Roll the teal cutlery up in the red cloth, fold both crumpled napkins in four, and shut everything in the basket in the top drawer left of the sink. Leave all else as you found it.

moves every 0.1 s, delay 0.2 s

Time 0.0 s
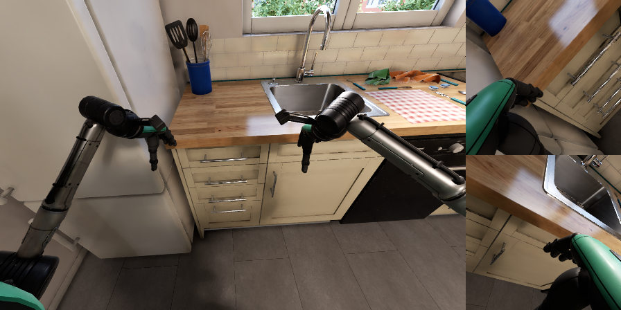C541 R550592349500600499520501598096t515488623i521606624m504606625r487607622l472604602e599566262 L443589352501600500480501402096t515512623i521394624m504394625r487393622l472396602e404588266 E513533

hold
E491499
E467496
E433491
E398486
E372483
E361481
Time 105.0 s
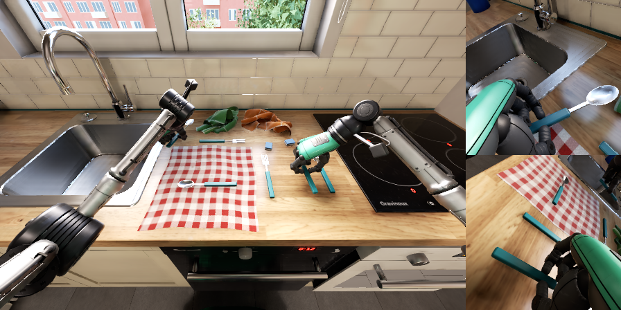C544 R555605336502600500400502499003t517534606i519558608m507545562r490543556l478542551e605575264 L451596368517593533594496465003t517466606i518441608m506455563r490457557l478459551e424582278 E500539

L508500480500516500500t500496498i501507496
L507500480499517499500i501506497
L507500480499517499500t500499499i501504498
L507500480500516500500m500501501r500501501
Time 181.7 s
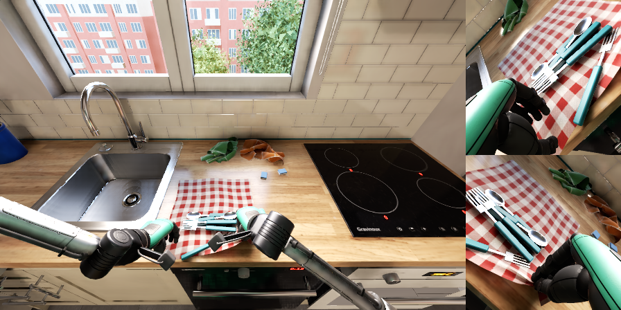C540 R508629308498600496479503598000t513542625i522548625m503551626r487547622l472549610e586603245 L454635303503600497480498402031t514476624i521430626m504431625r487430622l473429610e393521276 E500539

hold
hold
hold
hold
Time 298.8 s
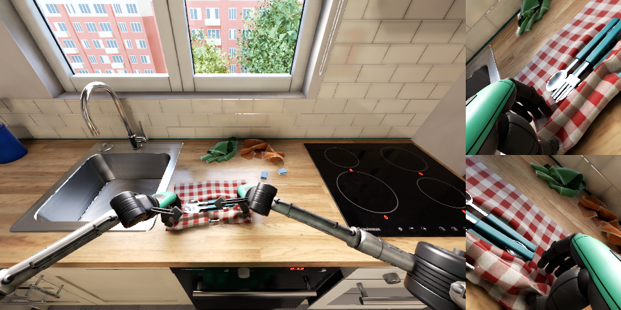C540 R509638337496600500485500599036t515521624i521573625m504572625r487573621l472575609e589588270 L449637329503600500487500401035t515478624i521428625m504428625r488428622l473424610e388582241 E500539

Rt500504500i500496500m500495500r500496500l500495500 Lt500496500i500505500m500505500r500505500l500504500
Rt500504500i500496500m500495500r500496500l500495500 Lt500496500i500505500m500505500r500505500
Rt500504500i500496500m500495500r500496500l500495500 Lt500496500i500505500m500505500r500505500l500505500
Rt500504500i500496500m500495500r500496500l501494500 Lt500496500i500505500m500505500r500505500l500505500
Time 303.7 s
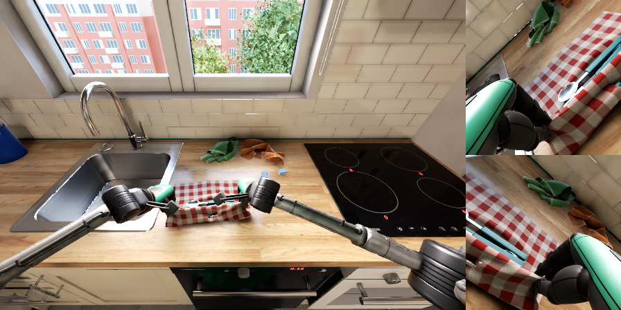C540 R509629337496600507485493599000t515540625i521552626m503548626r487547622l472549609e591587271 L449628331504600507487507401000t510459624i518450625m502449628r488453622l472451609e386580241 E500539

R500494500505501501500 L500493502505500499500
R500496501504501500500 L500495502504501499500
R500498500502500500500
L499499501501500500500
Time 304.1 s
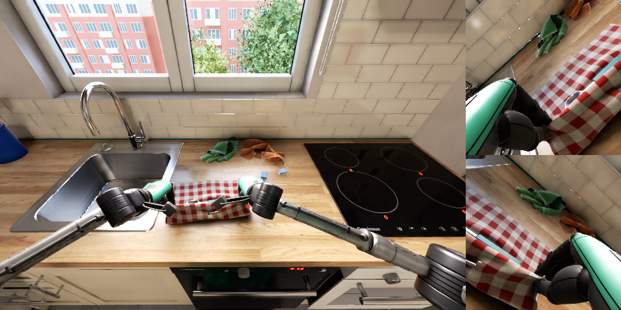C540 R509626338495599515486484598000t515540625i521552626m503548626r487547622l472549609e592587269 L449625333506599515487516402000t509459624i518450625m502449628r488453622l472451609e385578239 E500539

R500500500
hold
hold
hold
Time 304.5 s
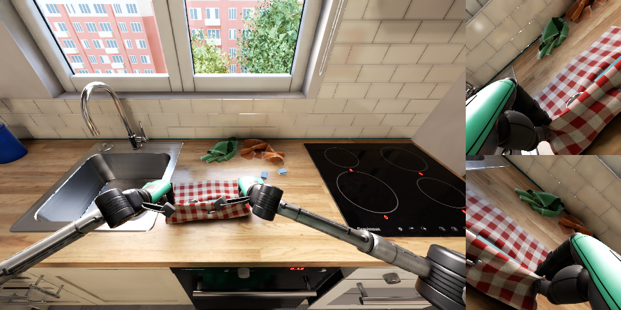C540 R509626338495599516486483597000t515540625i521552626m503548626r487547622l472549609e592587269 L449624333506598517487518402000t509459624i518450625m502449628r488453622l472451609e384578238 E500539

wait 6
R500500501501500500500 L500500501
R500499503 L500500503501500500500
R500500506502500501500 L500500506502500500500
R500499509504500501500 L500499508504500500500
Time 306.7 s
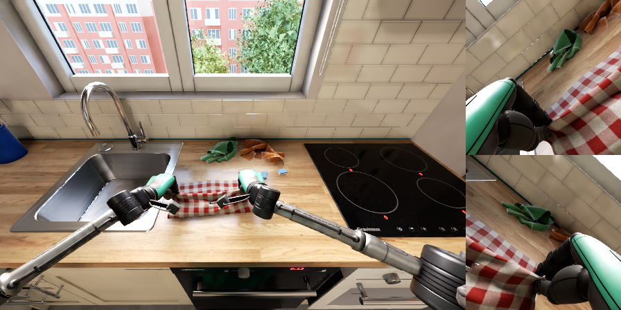C540 R508628350491594532486467593000t515540625i521552626m503548626r487547622l472549609e591588269 L449627346508594533488533407000t509459624i518450625m502449628r488453622l472451609e390585239 E500539

L500500500
hold
hold
hold
hold
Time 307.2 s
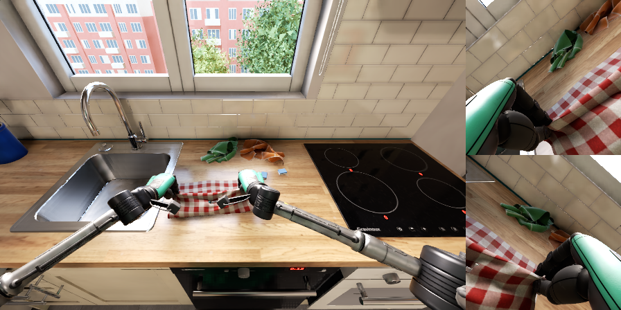C540 R508628351491594533486466593000t515540625i521552626m503548626r487547622l472549609e591588269 L449627346508594533488534407000t509459624i518450625m502449628r488453622l472451609e390585239 E500539

hold
hold
hold
hold
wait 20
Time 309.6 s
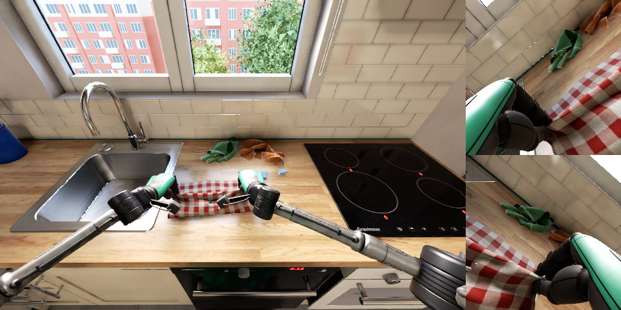C540 R508628351491594534486466593000t515540625i521552626m503548626r487547622l472549609e591588269 L449627346508594533488534407000t509459624i518450625m502449628r488453622l472451609e390585239 E500539

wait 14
R501501499501500500500 L500501500502500499500
R501503498502500500500 L500503499503500499500
R501506497504500500500 L500505498505500499500e500502493
R500507495505500501500 L500506496506500499500e501503491
R500508494505500501500 L500508494505501499500e502505488
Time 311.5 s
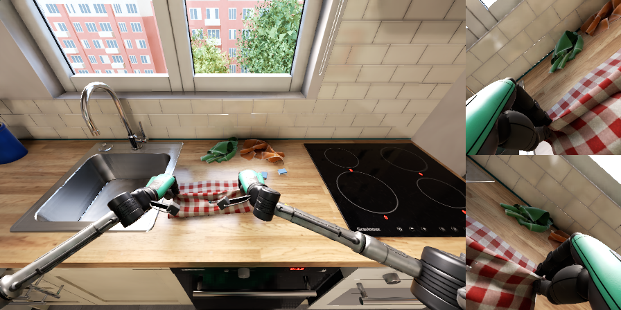C540 R509628350491593535486464592000t515540625i521552626m503548626r487547622l472549609e591589268 L449627346508593535488536407000t509459624i518450625m502449628r488453622l472451609e390586238 E500539

R500508492504500501500 L500508494504501500500e503506488
R500508492503500500500 L500508493503500500500
R500508493502500500500 L500508494
R500508494 L501508494501500499500
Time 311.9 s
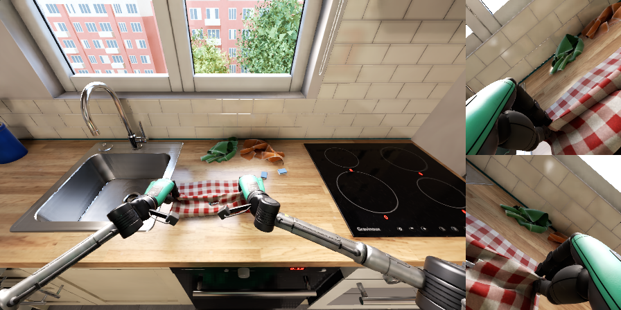C540 R509631348490591541487458590000t515540625i521552626m503548626r487547622l472549609e591591265 L449630345509591541488542410000t509460624i518450625m502449628r488453622l472451609e391587234 E500539

R500508495 L500507495
R500506496 L500506496
R500503498 L500503498
R500501499
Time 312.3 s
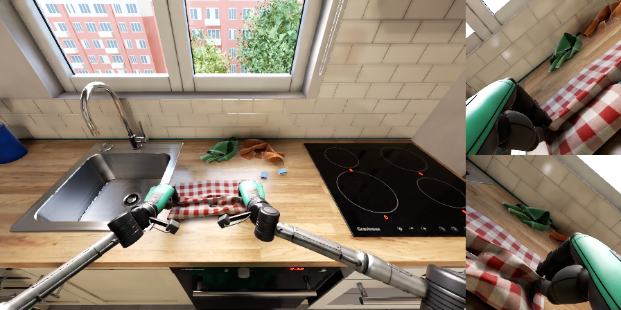C540 R509635346490590542487457589000t515540625i521552626m503548626r487547622l472549609e592592262 L449633342510590543488544411000t509460624i518450625m502449628r488453622l472451609e392589231 E500539

L500500500
hold
hold
hold
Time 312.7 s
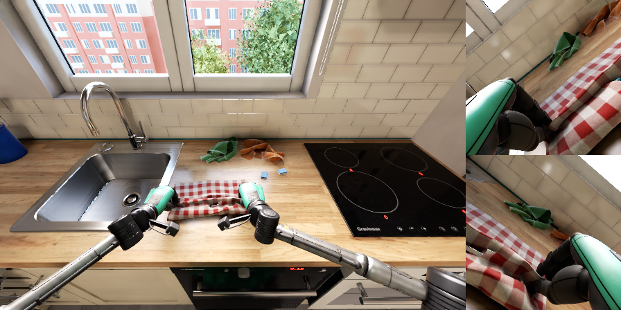C540 R509635345491590542487457589000t515540625i521552626m503548626r487547622l472549609e592592262 L449634342510590543488544411000t509460624i518450625m502449628r488453622l472451609e393589230 E500539

hold
hold
hold
hold
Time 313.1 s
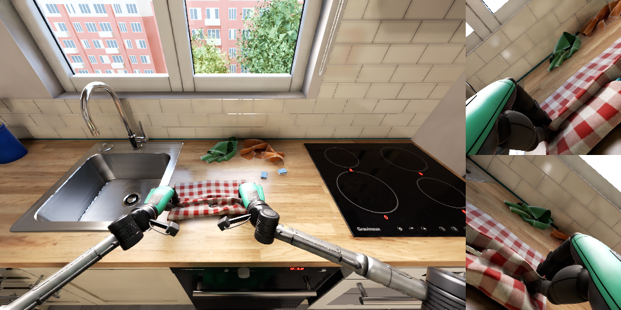C540 R509635345491590542487457589000t515540625i521552626m503548626r487547622l472549609e592592262 L449634342510590543488544411000t509460624i518450625m502449628r488453622l472451609e393589230 E500539

hold
hold
hold
hold
hold
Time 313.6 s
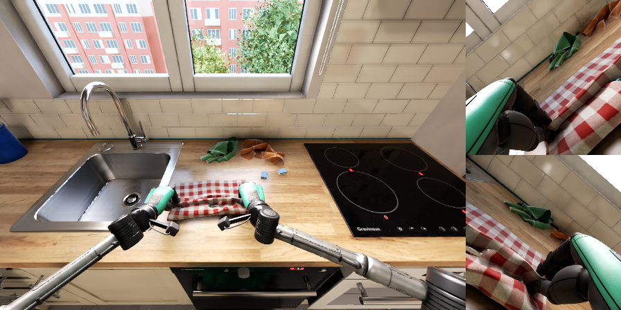C540 R509635345491590542487457589000t515540625i521552626m503548626r487547622l472549609e592592262 L449634342510590543488544411000t509460624i518450625m502449628r488453622l472451609e393589230 E500539

hold
hold
hold
hold
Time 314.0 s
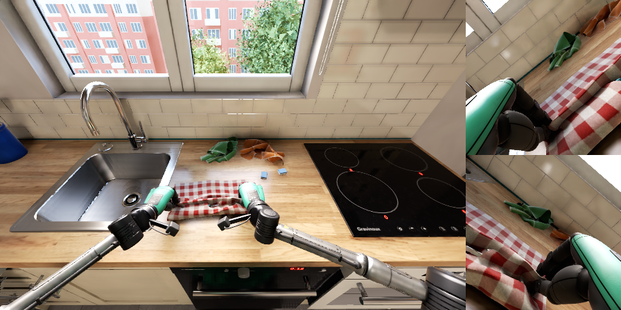C540 R509635345491590542487457589000t515540625i521552626m503548626r487547622l472549609e592592262 L449634342510590543488544411000t509460624i518450625m502449628r488453622l472451609e393589230 E500539

hold
hold
hold
hold
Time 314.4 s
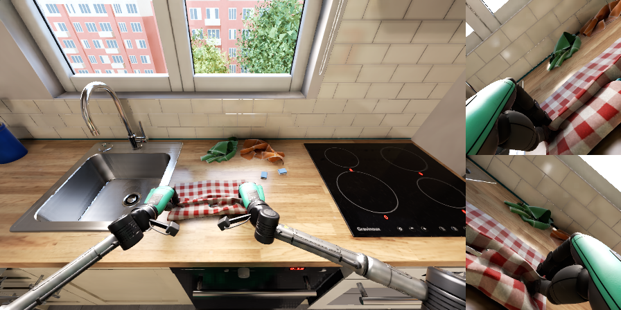C540 R509635345491590542487457589000t515540625i521552626m503548626r487547622l472549609e592592262 L449634342510590543488544411000t509460624i518450625m502449628r488453622l472451609e393589230 E500539

hold
hold
hold
hold
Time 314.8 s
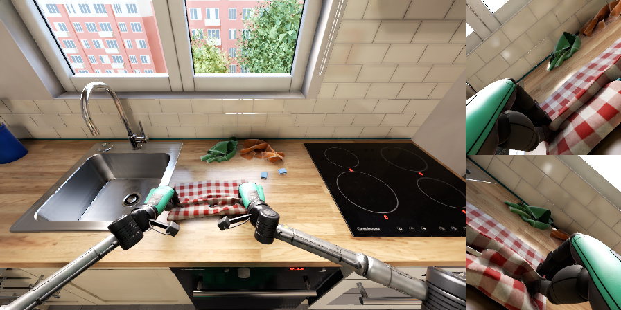C540 R509635345491590542487457589000t515540625i521552626m503548626r487547622l472549609e592592262 L449634342510590543488544411000t509460624i518450625m502449628r488453622l472451609e393589230 E500539

hold
hold
hold
hold
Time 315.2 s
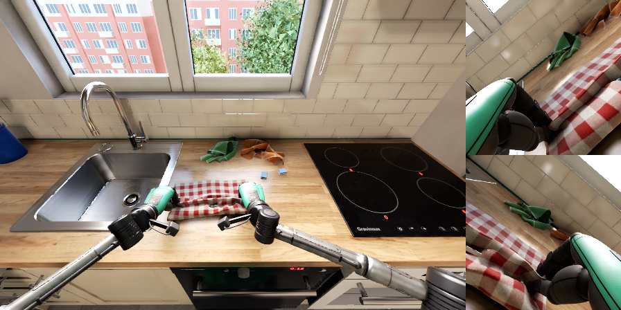C540 R509635345491590542487457589000t515540625i521552626m503548626r487547622l472549609e592592262 L449634342510590543488544411000t509460624i518450625m502449628r488453622l472451609e393589230 E500539

hold
hold
hold
hold
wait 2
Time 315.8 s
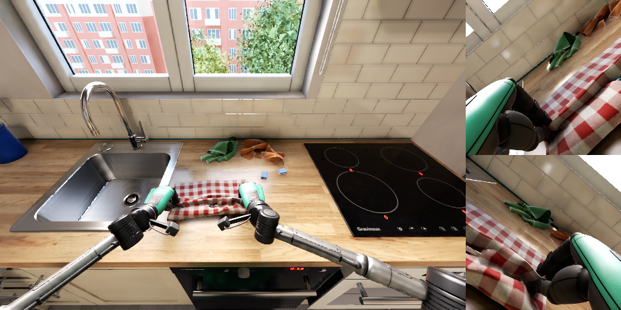C540 R509635345491590542487457589000t515540625i521552626m503548626r487547622l472549609e592592262 L449634342510590543488544411000t509460624i518450625m502449628r488453622l472451609e393589230 E500539

hold
hold
hold
hold
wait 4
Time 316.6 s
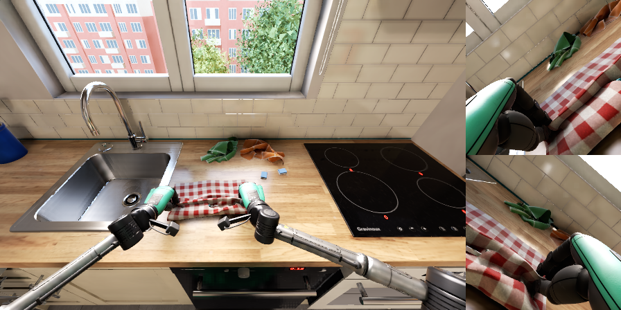C540 R509635345491590542487457589000t515540625i521552626m503548626r487547622l472549609e592592262 L449634342510590543488544411000t509460624i518450625m502449628r488453622l472451609e393589230 E500539

hold
hold
hold
hold
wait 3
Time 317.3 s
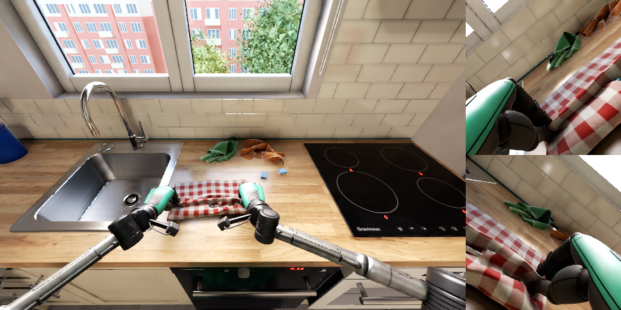C540 R509635345491590542487457589000t515540625i521552626m503548626r487547622l472549609e592592262 L449634342510590543488544411000t509460624i518450625m502449628r488453622l472451609e393589230 E500539

hold
hold
hold
hold
hold
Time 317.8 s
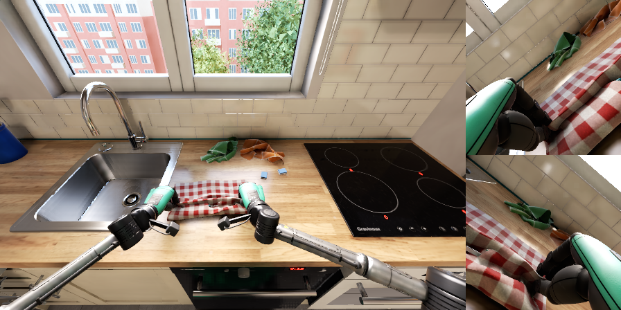C540 R509635345491590542487457589000t515540625i521552626m503548626r487547622l472549609e592592262 L449634342510590543488544411000t509460624i518450625m502449628r488453622l472451609e393589230 E500539

hold
hold
hold
hold
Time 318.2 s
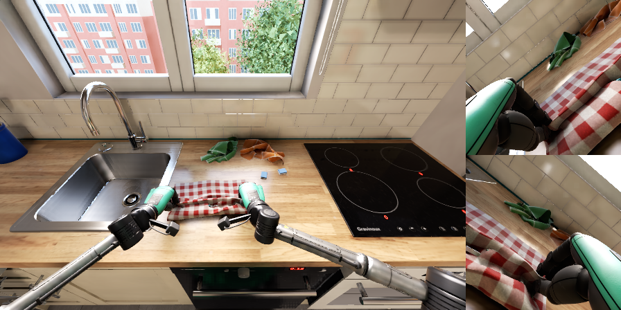C540 R509635345491590542487457589000t515540625i521552626m503548626r487547622l472549609e592592262 L449634342510590543488544411000t509460624i518450625m502449628r488453622l472451609e393589230 E500539

hold
hold
hold
hold
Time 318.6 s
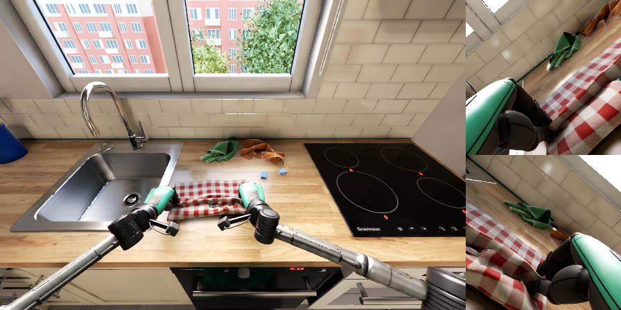C540 R509635345491590542487457589000t515540625i521552626m503548626r487547622l472549609e592592262 L449634342510590543488544411000t509460624i518450625m502449628r488453622l472451609e393589230 E500539

hold
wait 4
R500500503 L500500502
R500500506 L500501505
R500500508 L500501506
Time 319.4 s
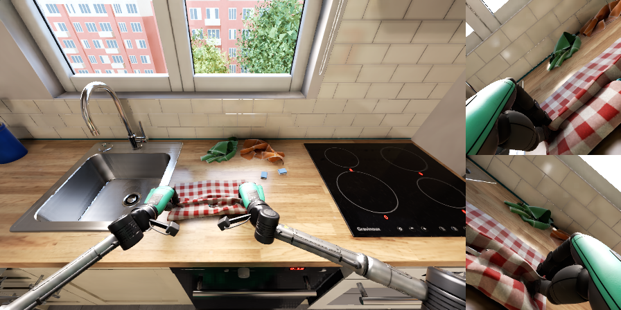C540 R509635345491590542487457589000t515540625i521552626m503548626r487547622l472549609e592592262 L449634342510590543488544411000t509460624i518450625m502449628r488453622l472451609e393589230 E500539

R500500508 L500501505
R500500505501500500500 L500500503
hold
hold
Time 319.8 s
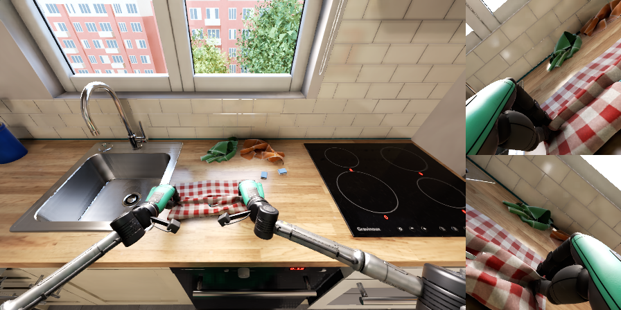C540 R509636348491590542487457589000t515540625i521552626m503548626r487547622l472549609e591592263 L449635344510590543488544411000t509460624i518450625m502449628r488453622l472451609e393590231 E500539

hold
hold
hold
hold
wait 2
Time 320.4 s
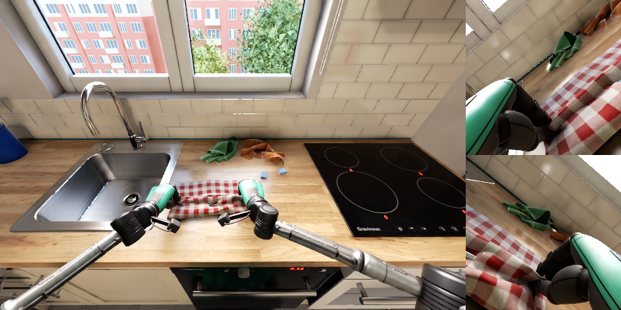C540 R509636348491590543487456589000t515540625i521552626m503548626r487547622l472549609e590592263 L449635344510590543488544411000t509460624i518450625m502449628r488453622l472451609e393590232 E500539

hold
hold
hold
hold
Rt502522491i499490496m501496497r500503501l499503501 Lt507480492i501512495m502507495r499497500l499497501
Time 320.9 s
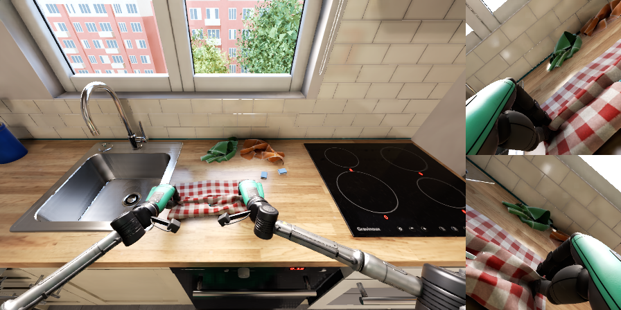C540 R509636348491590543487456589000t515540625i521552626m503548626r487547622l472549609e590592263 L449635344510590543488544411000t509460624i518450625m502449628r488453622l472451609e393590232 E500539

Rt501501498i500507500m500511500r499515502l497514503 Lt506501499i503493501m501491499r499486502l497485503
Rt500476500i500526501m500527501r499531502l498528502 Lt506524501i503472502m501477499r499469502l498471502
Rt500471501i500530501m501530501r500532500l502529500 Lt505531501i501467501m501471499r500470500l502471500
Rt500469500i500521499m501526499r501519498l502521498 Lt502529500i500474499r501481498l502479498
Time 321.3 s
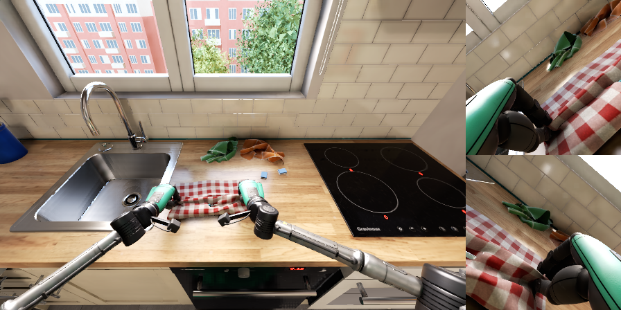C540 R509636348491590543487456589000t515542624i521556626m503554626r487556623l470558612e590592263 L449635344510590543488544411000t511460624i520448626m503444626r487444623l469442612e393590232 E500539

Rt500484499i500512498r501509498l502509498 Lt500514499i500487498m500486499r501491498l502489498
Ri500505499r501505499l501507498 Lt500507499r501493499l501493498
Rt500496500 Lt500506500
Rt500496500 Lt500506500
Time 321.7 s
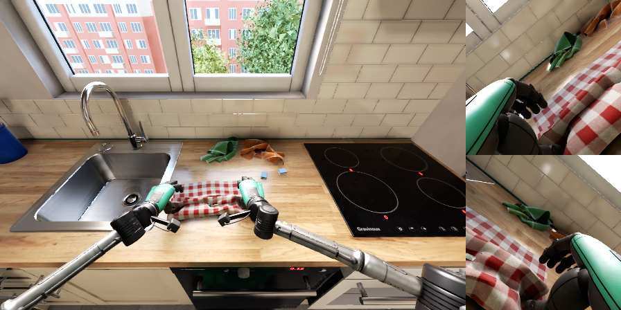C540 R509636348490590543487456589058t515511624i521584625m504585625r487583622l472584610e590592263 L449634344510590543488544411057t515488624i521416626m504416626r487418622l471415610e393590232 E500539

Rr500501500 Lt500506500
Rt499496500 Lt500506500
hold
Rt499496500 Lt500506500
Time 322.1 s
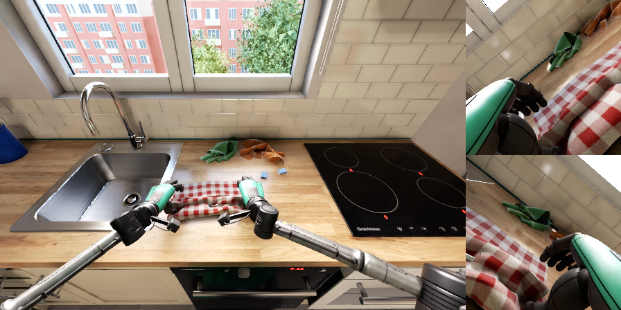C540 R509635348490590543487456589061t515509624i521586626m504586625r488586622l472588609e590592263 L449634344510590543488544411061t515490624i521415625m504414626r488414622l472412609e393590232 E500539

R500500500t500496500 L500501500t500506500
hold
R500500500 L500500500
R500498500499500500500 L500499500
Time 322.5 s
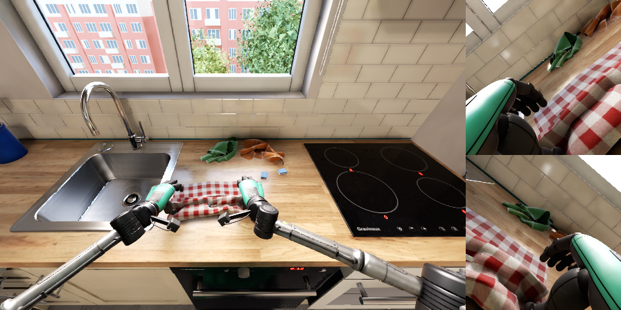C540 R509635348490590543487456589062t515508624i521586626m504586625r488586622l472588609e590592263 L449634344510590543488544411062t515492624i521415625m504414626r488414622l472412609e393590232 E500539

R500496501498500500500 L500497500498500501500
R500493502497500500500 L500494501497500501500
R499492502496500500500t500501500 L500491502496500501500t499501500
R500490503495500500500t500502500 L500490503496500501500t500497500
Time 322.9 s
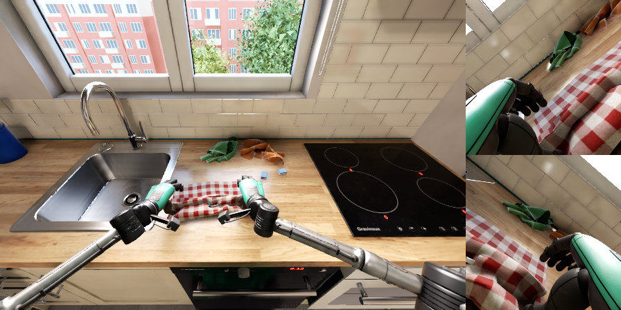C540 R509634348491591541487458590065t515506624i521586626m504586625r488586622l472588609e591592264 L449633344509591541488542410066t515496624i521415625m504414626r488414622l472412609e393589233 E500539

R500490503495500499500e501492510 L500489504495500501500t500496500
R500490505494500499500t500502500 L500490505494500501500
R499490508493500499500 L500490508493499501500
R498491513492500498500 L500492512492499502500
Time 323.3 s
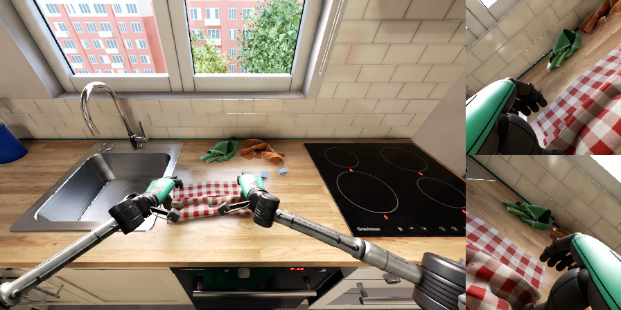C540 R509631349491593535486464592063t515507624i521586626m504586625r488586622l472588609e591590267 L449629345508593535488536408064t515493624i521415625m504414626r488414622l472412609e390586237 E500539

R498492516491500497500 L501492516491500502500
R498494518490500497500 L500494518490500503500
R498496518490500498500 L500495518490500503500
R497499517491500498500 L501499517491500502500
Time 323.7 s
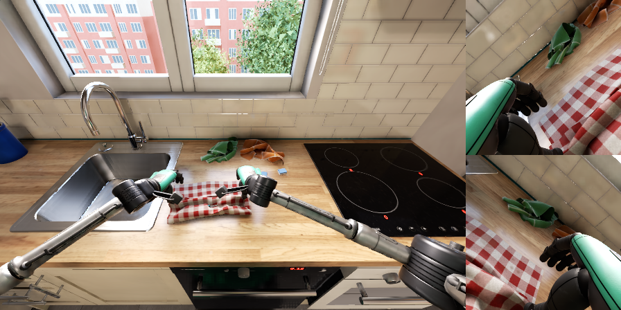C540 R508628354494597524486476596062t515508624i521586626m504586625r488586622l472588609e588587273 L449626350505597524487525404063t515492624i521415625m504414626r488414622l472412609e391584245 E500539

R498502517492501498500 L500502518492500502500
R498504516493500498500 L500505517492500502500
R498505516493500498500 L501505516493500502500
R498505513494500498500 L501505513494500502500
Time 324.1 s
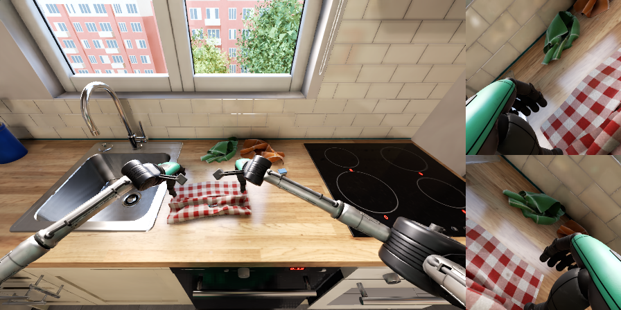C540 R507628361497599511486489598062t515508624i521586626m504586625r488586622l472588609e582584279 L448627357502599512487512402063t515492624i521415625m504414626r488414622l472412609e395584255 E500539

R499503509496500499500 L500504509496500501500
R500502504 L499502505
R500500502
hold
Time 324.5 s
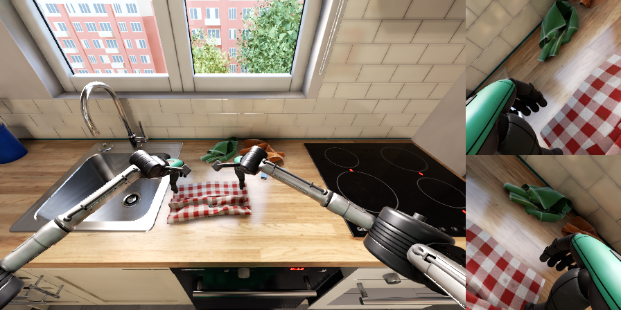C540 R506630365499600503485497599062t515508624i521586626m504586625r488586622l472588609e576582283 L448629361500600503487503401063t515492624i521415625m504414626r488414622l472412609e400584262 E500539

hold
hold
R500503500 L501503501
R499507500499501499500 L501507502499500501500
